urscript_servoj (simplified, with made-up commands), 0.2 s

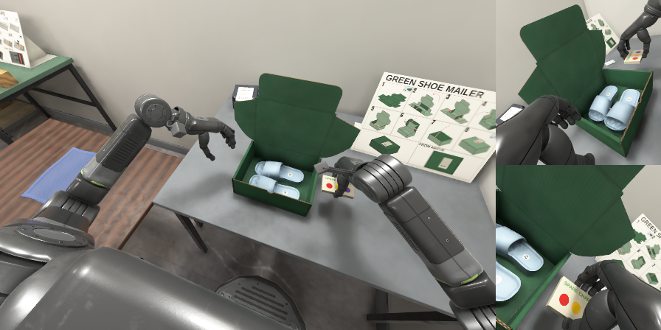R joints 39 29 -48 117 20 -92 49, 460 -106 125, 3 0 -100, 100 9 3, 50, tips 15 13 125, 21 77 125, 4 77 125, -13 77 122, -28 74 109. L joints 17 48 -5 113 75 -74 -5, 430 251 168, -3 -29 -96, -83 54 -14, 57, tips 15 -11 124, 21 -83 125, 4 -83 125, -13 -83 122, -28 -85 109. Torso joints 321. Base. Head 20 51. Camera 73 27 626, 57 22 -79, 35 -94 -1
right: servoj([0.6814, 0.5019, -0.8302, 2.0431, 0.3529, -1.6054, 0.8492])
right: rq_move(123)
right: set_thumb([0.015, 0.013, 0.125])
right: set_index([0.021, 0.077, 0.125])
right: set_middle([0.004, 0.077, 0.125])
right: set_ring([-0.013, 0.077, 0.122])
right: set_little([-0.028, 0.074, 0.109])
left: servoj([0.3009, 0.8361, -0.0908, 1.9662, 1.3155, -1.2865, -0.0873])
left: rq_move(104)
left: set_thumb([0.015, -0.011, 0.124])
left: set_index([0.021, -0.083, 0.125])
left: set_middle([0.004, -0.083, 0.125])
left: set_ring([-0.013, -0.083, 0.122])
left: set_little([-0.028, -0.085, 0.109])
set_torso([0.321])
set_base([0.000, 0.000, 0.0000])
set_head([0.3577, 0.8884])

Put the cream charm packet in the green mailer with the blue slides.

right: servoj([0.7385, 0.3526, -0.9144, 1.9484, 0.2660, -1.6620, 0.9228])
right: rq_move(161)
right: set_thumb([0.015, 0.029, 0.123])
right: set_index([0.021, 0.069, 0.124])
right: set_middle([0.004, 0.073, 0.125])
right: set_ring([-0.013, 0.075, 0.122])
left: servoj([0.3023, 0.8371, -0.0896, 1.9675, 1.3172, -1.2878, -0.0856])
left: rq_move(103)
left: set_thumb([0.015, -0.012, 0.124])
left: set_ring([-0.013, -0.084, 0.121])
left: set_little([-0.028, -0.086, 0.110])
set_torso([0.320])
set_base([0.000, 0.000, -0.0001])
set_head([0.3602, 0.8863])
